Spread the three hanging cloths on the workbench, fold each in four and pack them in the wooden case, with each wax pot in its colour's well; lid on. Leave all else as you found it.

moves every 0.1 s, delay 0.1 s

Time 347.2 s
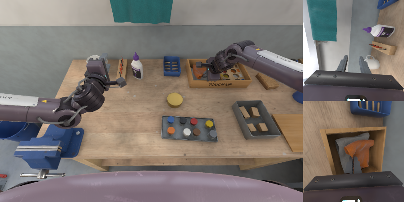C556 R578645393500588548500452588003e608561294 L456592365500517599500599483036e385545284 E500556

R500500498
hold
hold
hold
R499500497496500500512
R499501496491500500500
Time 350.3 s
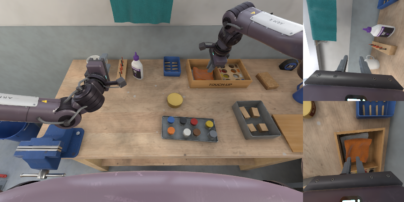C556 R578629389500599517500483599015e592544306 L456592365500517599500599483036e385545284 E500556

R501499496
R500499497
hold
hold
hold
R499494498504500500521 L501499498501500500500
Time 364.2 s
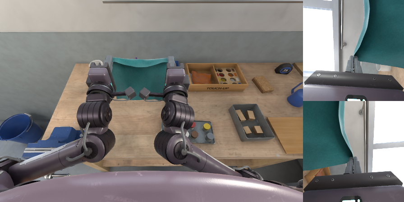C556 R518580349499499600500400499002e574622255 L466580349500500600500600500002e400607259 E500556

Re511479494 Le495478494
Re510479494 Le496479495
Re509479495 Le497480495
Re507479495 Le498480495
Re507479495 Le498480496
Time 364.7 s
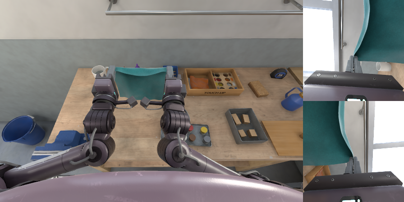C556 R518591349499499600500400499002e579621251 L466590349500500600500600500002e398606255 E500556

R501499498e506479496 Le499480496
Re505479496 Le500481496
R501499499e504481497 Le500483497
R500499499e502486498 Le500487499
Re501490499 L500499499e501491500
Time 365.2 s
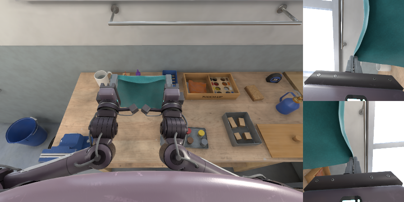C556 R518600349499499600500400499002e582621249 L466600349500500600500600500002e397606253 E500556

L500498499e501494500
Le501497500
hold
hold
hold
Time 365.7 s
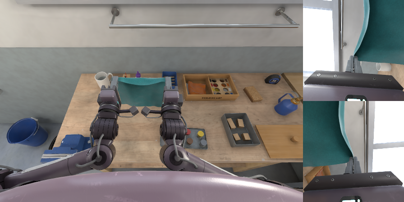C556 R518602349499499600500400499002e583620249 L466602349500500600500600500002e397606252 E500556

hold
hold
hold
hold
hold
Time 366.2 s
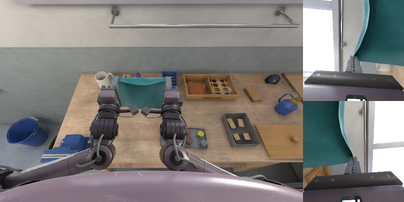C556 R518602349499499600500400499002e583620249 L466602349500500600500600500002e397606252 E500556

hold
hold
hold
hold
hold
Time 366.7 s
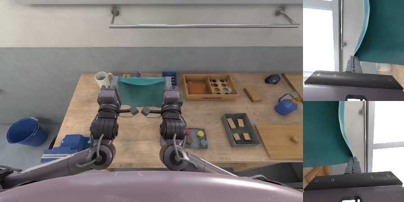C556 R518602349499499600500400499002e583620249 L466602349500500600500600500002e397606252 E500556

hold
hold
hold
hold
hold
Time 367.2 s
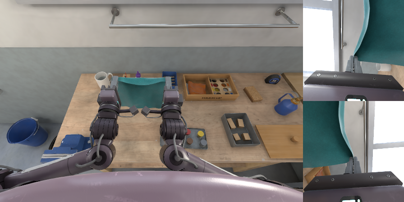C556 R518602349499499600500400499002e583620249 L466602349500500600500600500002e397606252 E500556

hold
hold
hold
hold
hold
R499502503496500500500 L498502503496500500500
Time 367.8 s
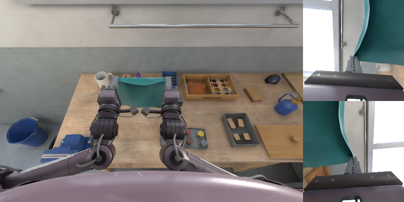C556 R518602349499499600500400499002e583620249 L466602349500500600500600500002e397606252 E500556

R496505509492501500500 L495505508492500500500
R492508514487501500500 L493509513487500499500
R490511517483500500500 L490512517484500499500
R489513517482500500500 L490514517482500500500
R491514516483500500500 L491514515482500500500
